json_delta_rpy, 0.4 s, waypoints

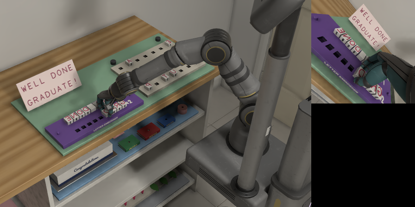R 478 293 43, 0 0 -100, 100 4 0, 25, tips 13 20 105, 17 58 105, 3 57 105. Base. Camera -519 987 1146, 55 -51 -66, -66 -75 3

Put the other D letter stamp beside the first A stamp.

{"arm": {"position": {"x": 0.9, "y": -2.7, "z": 18.6}, "grip": 0.40, "thumb": {"thumb_x": 0.0, "thumb_y": -4.5, "thumb_z": 0.0}, "index": {"index_x": 0.0, "index_y": 5.5, "index_z": -0.1}, "middle": {"middle_x": 0.0, "middle_y": 5.5, "middle_z": 0.0}}, "base": {"forward": 0.0, "left": -0.1, "turn_left": 0.0}}
